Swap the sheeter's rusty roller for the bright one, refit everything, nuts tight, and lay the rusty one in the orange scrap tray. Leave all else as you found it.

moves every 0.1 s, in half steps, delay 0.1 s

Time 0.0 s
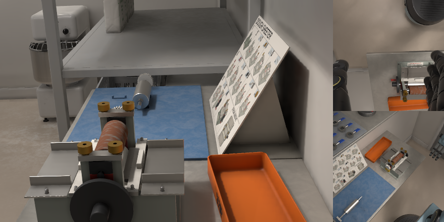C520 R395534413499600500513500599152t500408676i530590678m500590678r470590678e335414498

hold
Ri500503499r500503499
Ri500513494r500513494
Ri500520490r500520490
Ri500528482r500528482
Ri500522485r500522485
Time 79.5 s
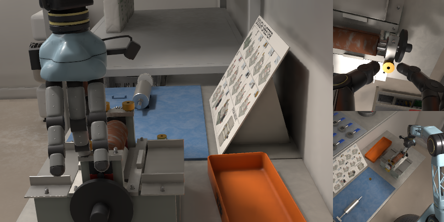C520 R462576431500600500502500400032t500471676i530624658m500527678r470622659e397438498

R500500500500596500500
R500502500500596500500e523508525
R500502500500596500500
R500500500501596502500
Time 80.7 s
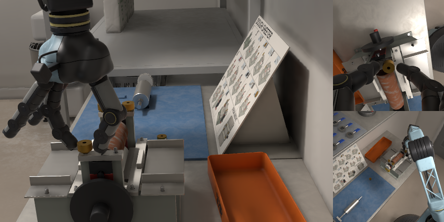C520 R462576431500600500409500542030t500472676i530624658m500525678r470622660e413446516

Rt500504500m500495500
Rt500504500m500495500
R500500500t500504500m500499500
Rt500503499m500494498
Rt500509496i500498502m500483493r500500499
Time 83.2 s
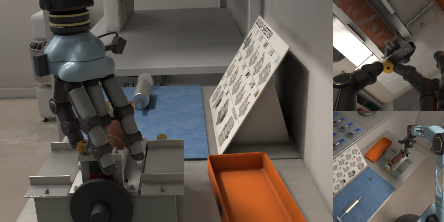C520 R462576431500600499575500434017t500478675i530595676m500518678r470604673e390438491

R500496503500404500500r500498501
R500496503500404500500
R498496501500404500500r500496502
R498496501500404500500
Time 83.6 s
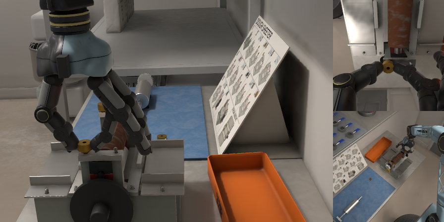C520 R462576431500600499600500499017t500478675i530594676m500518678r470603673e385438485

R498496501500404500500
R498496501500404500500r500497501
R498496501500404500500
R497496500500404500500
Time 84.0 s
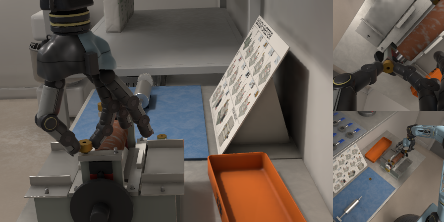C520 R462576431500600500577500564017t500478675i530594676m500518678r470599675e380440478

R497496500500404500500r500497501
R497496500500404500500e468512464
R497496500499404498500
R497496500499404498500
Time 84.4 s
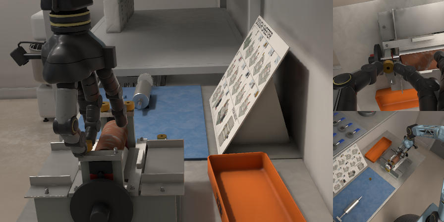C520 R462576431500600500516500599017t500478675i530594676m500518678r470596676e374442471

R497496500498404501500
R497496500498404501500
R497494497499404498500
R497494497499404498500
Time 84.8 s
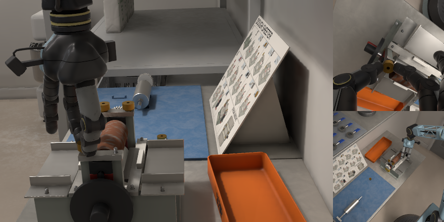C520 R462576431500600500448500585017t500478675i530594676m500518678r470595676e369446464

R497496497500404500500e471526464
R499494498500416500500e471528464
R497492497500434500500e464536455
R497490497499462498500e465532459
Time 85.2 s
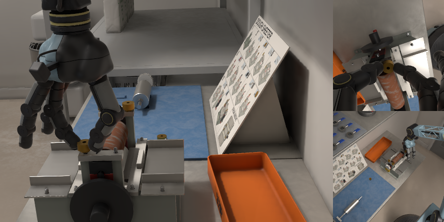C520 R462576431500600500407499536017t500478675i530594676m500518678r470595676e364451456

R497488497499486498500e474520474
Re488510489
hold
hold
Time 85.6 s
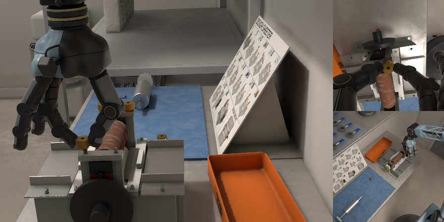C520 R462575431500600500403500525017t500478675i530594676m500518678r470595676e358456450

hold
hold
R500498500
hold
hold
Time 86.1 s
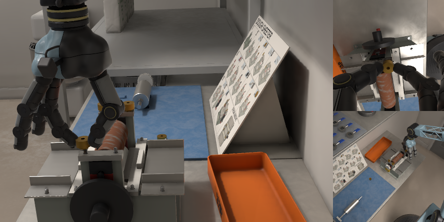C520 R462575431500600500403500525017t500478675i530594676m500518678r470595676e358456450

R501498502
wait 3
R500488500
R500476503500504500500
R500464513500522500500
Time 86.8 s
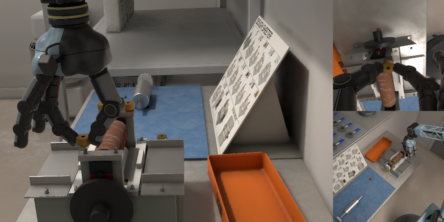C520 R462573431500600500403500526017t500478675i530594676m500518678r470595676e358456450

R504460527500542500500
R511464552500560500500
R515474573501572502500
R515484583501576502500
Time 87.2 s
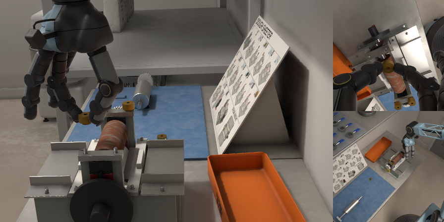C520 R463566439500600500418500557017t500478675i530594676m500518678r470595676e359448457

R516492584500578500500
R515496586500578500500
R516498587501578502500e531466557
R516500587501578502500
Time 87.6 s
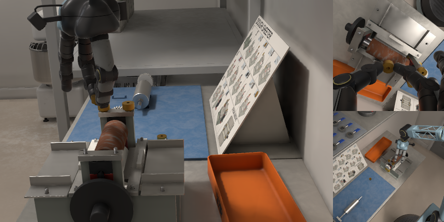C520 R466564456500600499462501592017t500478675i530594676m500518678r470595676e366438471

R515500586503580500500
R517498589502580499500
R515498588500580500500
R515500588501580502500
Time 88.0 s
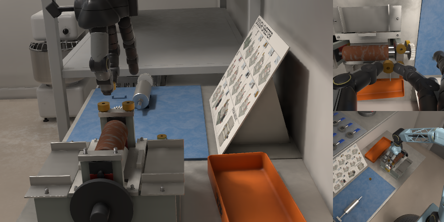C520 R469564475500600500519500598017t500478675i530594676m500518678r470595676e373431484

R517500589503580500500
R516498587501578502500
R515498586500576500500
R515500586500576500500
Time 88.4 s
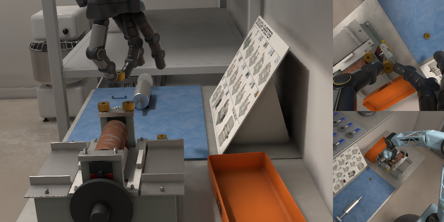C520 R472564493500600500570501571016t500478675i530594676m500518678r470595676e379427498

R514502584502576499500e521492552
R515504583503576500500
R515516580501578502500
R516530577500576500500
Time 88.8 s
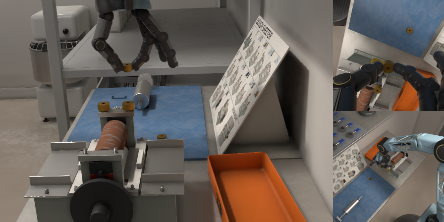C520 R475565510500600500597500522016t500478675i530594676m500518678r470595676e383424511

R514542571500576500500
R509556559502580499500
R507572551502582499500
R507586538500586500500
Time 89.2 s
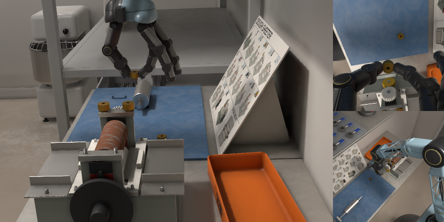C520 R478575524500600500594500465016t500478675i530594676m500518678r470595676e392426522

R506592526500588500500
R504598517500590500500
R500602510500594500500
R500598503500588500500
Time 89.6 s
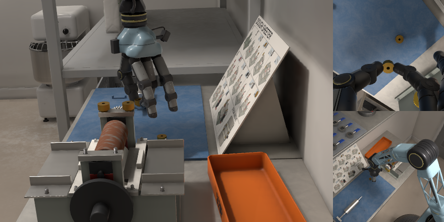C520 R479595530499600500553501415016t500478675i530594676m500518678r470595676e405434531

R500586500500576497500
R500568500500560497500e541538519
R498552501499542498500e531532513
R500536500500524500500
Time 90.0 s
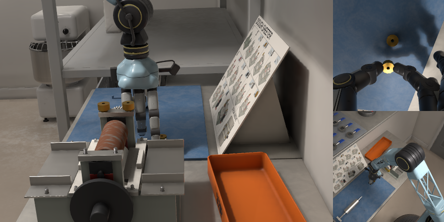C520 R479612530500600500504500400016t500478675i530594676m500518678r470595676e417444538

R500522500500510500500
R499510498499504498500t500509497m500485494
Rt500499500m500499500
R500500500m500501500
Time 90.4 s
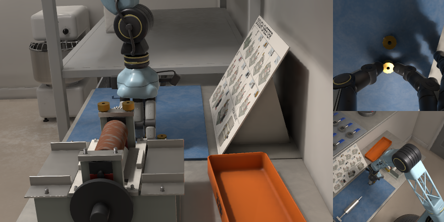C520 R479617530500600500495500400017t500478675i530594676m500519678r470595676e420448539

Rt500499500
Rm500500499
Rt500499500m500500499
Rt500495500i500502499m500504500r500502499
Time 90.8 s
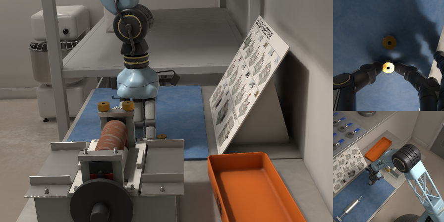C520 R479617530500600500495500400021t500476675i530594676m500521678r470595676e420448539

Rt500492500i500515492m500508500r500515492
Ri500517491m500507500r500520489
Rt500496500i500517490m500504500r500520488
Rt500500501i500516489r500515489
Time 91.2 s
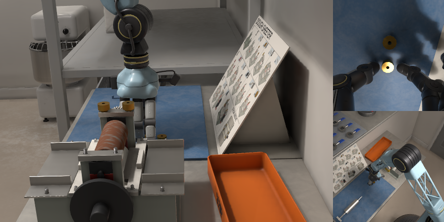C520 R479617530500600500496500400034t500470675i530608669m500527678r470611668e420448539

Ri500514490r500510492
Ri500510492r500507494
Rt500501500i500505495
hold
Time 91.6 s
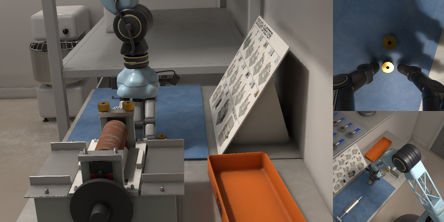C520 R479617530500600500496500400034t500470676i530623659m500528678r470624658e420448539

Rr500502498
Ri500501499
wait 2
Ri500501500
R500502500
hold
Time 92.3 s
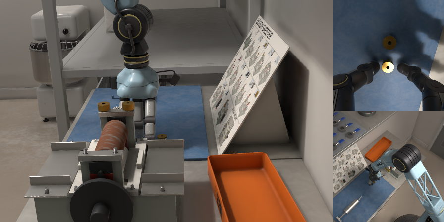C520 R479617530500600500496500400034t500470676i530625656m500528678r470623659e420448539

hold
hold
R499488498
R499474498500502500500t500501500m500499500r500502498
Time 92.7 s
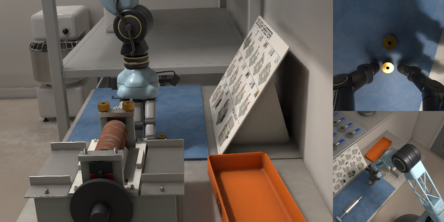C520 R479617530500600500496500400034t500470676i530625657m500528678r470623659e420448539

R500456500500512500500t500504499i500499501m500495499r500501499
R498442501501526502500t500501500i500499500m500499500r500503497
R500422503501548502500
R499404498500566500500i500501499
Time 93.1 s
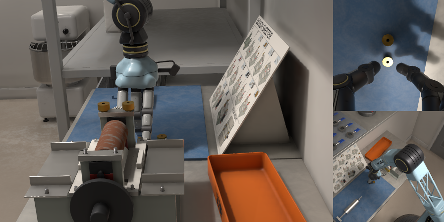C520 R479609530500600500486500401029t500472676i530624657m500525678r470622659e415443541

R499388493500578500500i500505496
R499380486501586502500i500505496
R499380467501592502500
R497388448500592503500
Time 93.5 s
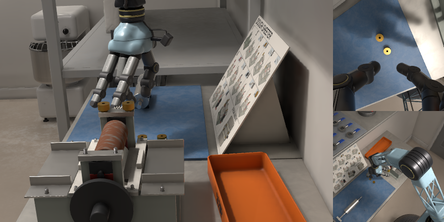C520 R478586528501600500437501423031t500472676i530625657m500526678r470622659e403431550

R496408421500592503500e467476503
R495432398500592503500
R493462380501592502500
R492486375501590502500
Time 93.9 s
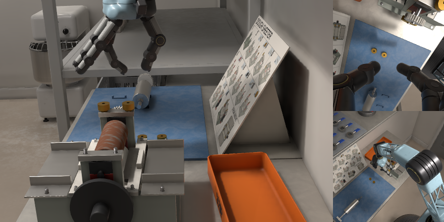C520 R478566513501600500402500480031t500472676i530624658m500526678r470622659e395426552

R492500381501584502500
R494502394498574501500
R494510415498562501500e541534500
R497518436498550501500e548540518
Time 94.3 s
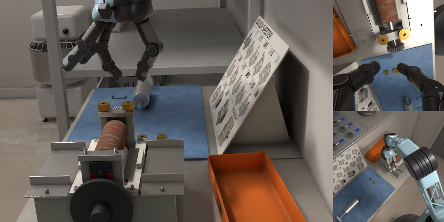C520 R476565489500600501409500541031t500472676i530623658m500526678r470622659e401430548

R498524463500532500500e542536523
R500524484499516498500e528526519
Re514512512
R499506498
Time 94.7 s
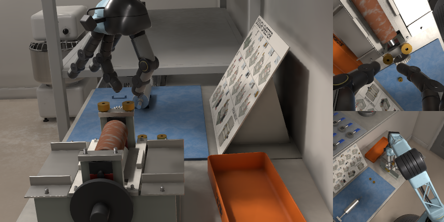C520 R476569480500600501422500563031t500472676i530623658m500526678r470622659e409437551

hold
R500500500500500500500
R501500502
R500508500
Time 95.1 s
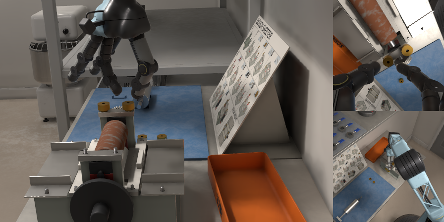C520 R476570480500600500423500564031t500472676i530623658m500526678r470622659e410438551

R500518500e514516512
R500526500e522524518
R501530502e521524514
R499524498e512514503
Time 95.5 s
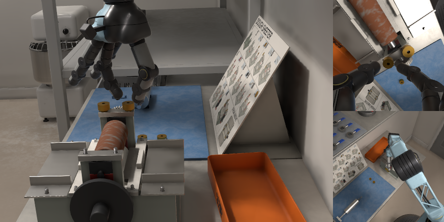C520 R476573480500600500423500564031t500472676i530623658m500526678r470622659e413440553

R497514497t500502500m500499500r500502498e507506499
Rt500505500m500495500e502500499
hold
R500500500t500505500r500503497
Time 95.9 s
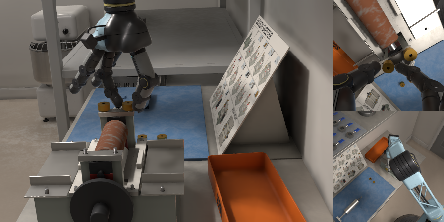C520 R476576480500600500423500564029t500473676i530623658m500525678r470622660e415442554

Rt500505500m500495500
Rt500500499
Rt500503499i500501499m500496499
Rt500510496i500498502m500486494r500501499
Rt500518493i500494505m500476489r500497502
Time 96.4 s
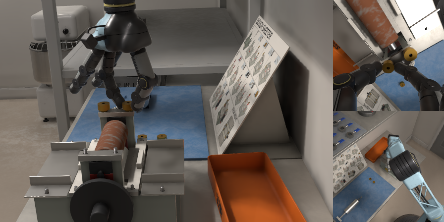C520 R476576480500600500423500564021t500476676i530623658m500521678r470621661e415442553

Rt500520492i500491507m500473487r500493505
R500498500500494500500i500491507r500493505
R500498500500462500500i500492506r500496503
R500498500500426500500i500492505r500499501
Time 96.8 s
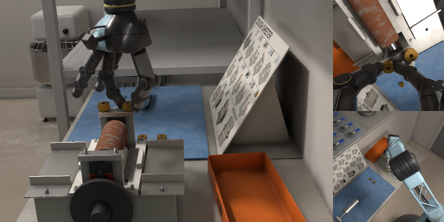C520 R476577480500600500420500560017t500478675i530614666m500519677r470609670e415442553

R500496500499406498500i500492505m500474489
R500496500499402498500i500493504r500501499
R498496501499402498500i500492504
R500498500499402498500
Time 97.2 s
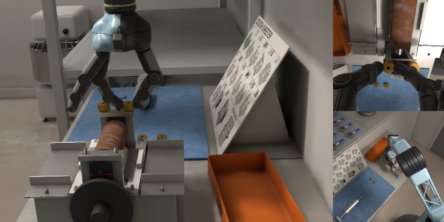C520 R476577480500600500400500497017t500479675i530605671m500519677r470608670e411438546

R500498500499402498500i500493503r500497502
R500496500500402500500i500493503r500495503
R500496500500400500500
R500496500502398499500m500473488r500498501
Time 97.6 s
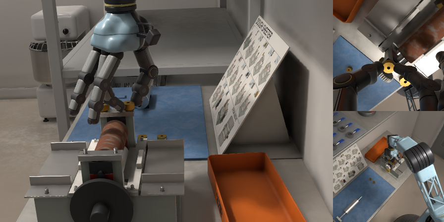C520 R476577480499600500428499431017t500479675i530597675m500519677r470605672e407435538

R500496500500398497500r500498501
R500496500500400497500
R500496500499400498500
R500496500500398500500t500517493r500498501
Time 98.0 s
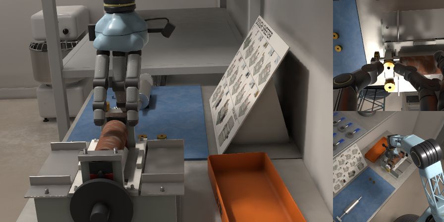C520 R476577480500600500494500400017t500479675i530595676m500519677r470603673e403433529

R500496500500398500500
R501496502500400500500
R501496502500400500500
R501496502502398499500r500498501
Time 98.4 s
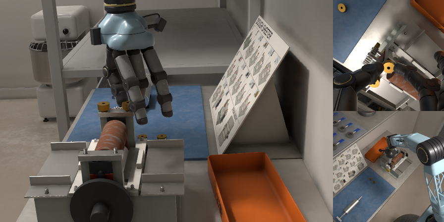C520 R476577480500600499563500423017t500479675i530595676m500519677r470601674e399431521

R500496500502398499500
R500496500500398500500
R500496500500400500500
R500496500500400500500
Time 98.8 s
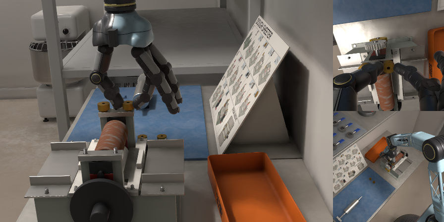C520 R476577480500600500599500487017t500479675i530595676m500519677r470600675e395431513

R500496503500398500500
R500496503500398500500e478502456
R498494501500400500500
R500494500500400500500
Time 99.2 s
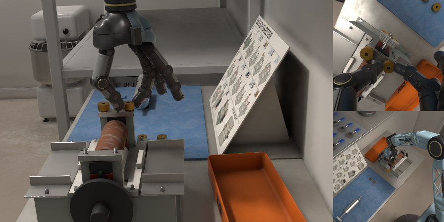C520 R476577480500600500582500558017t500479675i530595676m500519677r470600675e392432505

R498496501500398500500
R498496501500398500500
R498496501500400500500
R498494501500400500500
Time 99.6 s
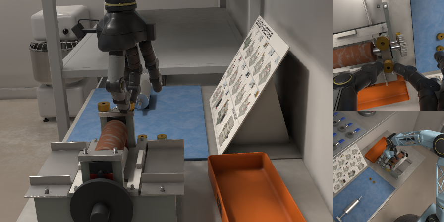C520 R476577480500600500521500598017t500479675i530595676m500519677r470600675e388434496

R498494501500402500500
R500496500500402500500
R500494500499404498500
R499494498500408497500t500514495m500478491r500499500
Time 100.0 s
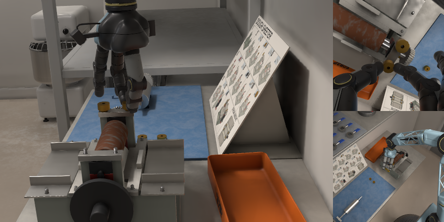C520 R477577480499600500450500587017t500479675i530595676m500519677r470600675e385436487

R499496498500440500500t500505498m500491497
R499496498500476500500t500499500m500500499r500501500
Rm500500499r500501500
Rt500499500m500500499
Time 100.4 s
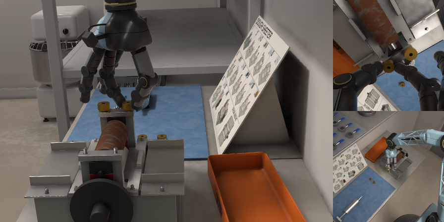C520 R477576480500600500422500563020t500478676i530595676m500521678r470600675e383439482

Rt500499500
Rt500497500m500502500
Rt500494500i500509496m500505500r500507496
Ri500519490m500506500r500513492
Ri500520489m500504500r500518488
